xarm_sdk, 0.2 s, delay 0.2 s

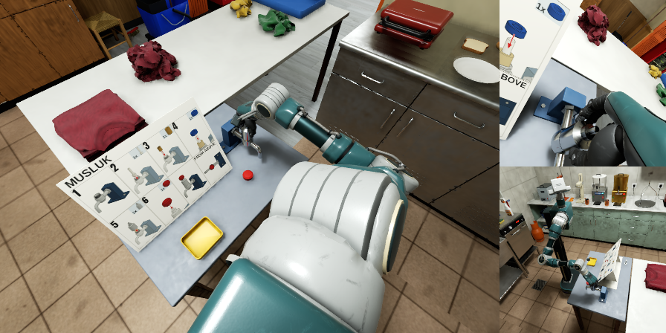R 380 -502 145, -1 -1 -100, 91 -40 0, 33, tips 14 23 124, 24 72 125, 6 71 126, -9 41 57, -21 40 52. Base. Head -57 57. Camera 89 -66 728, 29 -45 -84, -84 -54 0
arm.set_servo_cartesian([380.2, -502.4, 145.2, -179.8, 1.0, 66.2])
arm.set_gripper_position(295)
arm.move_thumb(14.3, 23.3, 124.2)
arm.move_index(24.2, 72.0, 125.4)
arm.move_middle(6.3, 71.2, 125.8)
arm.move_ring(-9.4, 40.9, 57.1)
arm.move_little(-21.0, 39.9, 51.7)
base.move(0.0, 0.0, 0.0)
head.move(-57.3, 57.2)

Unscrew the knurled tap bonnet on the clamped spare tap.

arm.set_servo_cartesian([377.9, -500.5, 143.2, -179.1, 0.1, 112.0])
arm.set_gripper_position(163)
arm.move_thumb(16.2, 37.0, 121.4)
arm.move_index(23.0, 62.8, 123.5)
arm.move_middle(6.1, 61.3, 122.5)
arm.move_ring(-10.0, 43.5, 55.6)
arm.move_little(-21.0, 40.9, 50.9)
base.move(-0.1, 0.2, 0.0)
head.move(-57.3, 57.1)
